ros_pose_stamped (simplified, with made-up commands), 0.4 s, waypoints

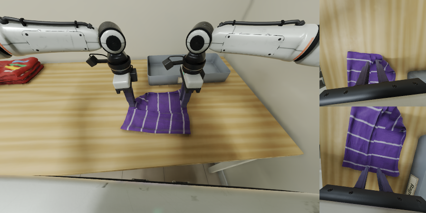R 465 -85 58, 0 0 -100, 100 9 0, 32. L 451 145 59, 0 0 -100, 98 19 0, 23. Base. Head 3 53. Camera 144 4 436, 60 3 -80, 5 -100 0
right_pose: {position: {x: 0.4655, y: -0.0851, z: 0.0580}, orientation: {x: -0.673, y: -0.739, z: 0.001, w: 0.002}}
right_gripper: {position: 0.0319}
left_pose: {position: {x: 0.4515, y: 0.1450, z: 0.0590}, orientation: {x: -0.638, y: -0.770, z: 0.001, w: 0.000}}
left_gripper: {position: 0.0229}
base: {forward: 0.0000, left: 0.0000, turn_left: 0.000}
head: {pan: 0.052, tilt: 0.921}

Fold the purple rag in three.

right_pose: {position: {x: 0.4862, y: -0.0898, z: 0.0626}, orientation: {x: -0.673, y: -0.739, z: 0.001, w: 0.002}}
left_pose: {position: {x: 0.4524, y: 0.1143, z: 0.0640}, orientation: {x: -0.564, y: -0.826, z: 0.000, w: 0.000}}
left_gripper: {position: 0.0139}
head: {pan: 0.053, tilt: 0.919}
